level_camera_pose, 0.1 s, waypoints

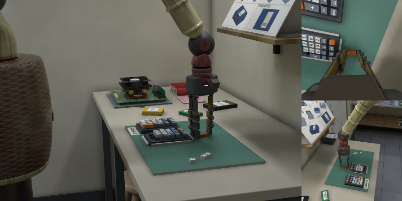R 154 450 1508, 0 100 0, 90 0 43, 39. Base. Camera 483, -1 23 97, 100 3 0
R538612627500600500590500543039 B500500500

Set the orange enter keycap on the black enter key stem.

R538613627500600500591500542032 B501500500
